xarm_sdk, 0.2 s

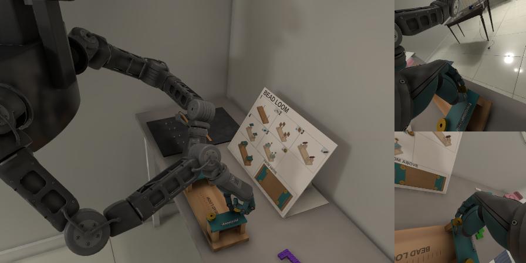R 615 -62 96, 1 1 -100, 99 -10 1, 18, tips 14 28 124, 24 62 126, 6 61 125, -10 40 61. L 441 72 96, -1 1 -100, 10 99 1, 19, tips 16 -30 124, 23 -64 125, 6 -63 125, -10 -40 60. Base. Camera 586 -791 866, -11 82 -56, 99 14 0
right.set_servo_cartesian([615.5, -61.8, 96.2, 179.6, -0.6, 84.0])
right.set_gripper_position(162)
right.move_thumb(13.7, 28.2, 124.2)
right.move_index(24.0, 61.6, 126.0)
right.move_middle(5.8, 61.3, 124.8)
right.move_ring(-9.9, 40.3, 60.5)
left.set_servo_cartesian([441.4, 71.9, 96.5, 179.4, -0.6, 174.2])
left.set_gripper_position(166)
left.move_thumb(16.4, -29.7, 124.3)
left.move_index(23.4, -64.3, 125.1)
left.move_middle(5.7, -62.5, 125.1)
left.move_ring(-10.3, -40.2, 60.1)
base.move(0.0, 0.0, 0.0)

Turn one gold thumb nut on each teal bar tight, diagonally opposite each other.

right.set_servo_cartesian([614.8, -62.9, 96.2, 179.6, -0.5, 70.7])
right.set_gripper_position(27)
right.move_thumb(16.7, 41.7, 120.6)
right.move_index(22.0, 51.8, 123.0)
right.move_middle(5.7, 55.1, 122.2)
right.move_ring(-9.9, 40.3, 58.4)
left.set_servo_cartesian([440.9, 71.7, 96.4, 179.7, -0.4, 160.8])
left.set_gripper_position(38)
left.move_thumb(15.2, -40.7, 121.3)
left.move_index(22.6, -58.6, 123.4)
left.move_middle(5.7, -56.4, 122.6)
left.move_ring(-10.3, -41.2, 57.5)
